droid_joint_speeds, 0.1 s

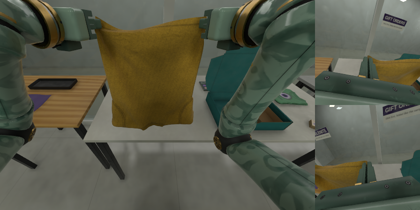R joints 63 -4 -12 133 57 -134 58, 515 -123 527, 95 27 -15, 27 -96 1, 3. L joints 71 28 -25 135 69 -119 79, 511 160 527, 96 -24 -15, -24 -97 -1, 2. Torso joints 343. Base. Head 0 43. Camera 147 0 584, 73 0 -68, 0 -100 0

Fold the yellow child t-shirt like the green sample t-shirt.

[0.00, 0.00, 0.00, 0.00, 0.00, 0.00, 0.00, 0.99, 0.00, 0.00, 0.00, 0.00, 0.00, 0.00, 0.00, 0.99, 0.000, 0.000, 0.000, 0.00, 0.00, 0.00]
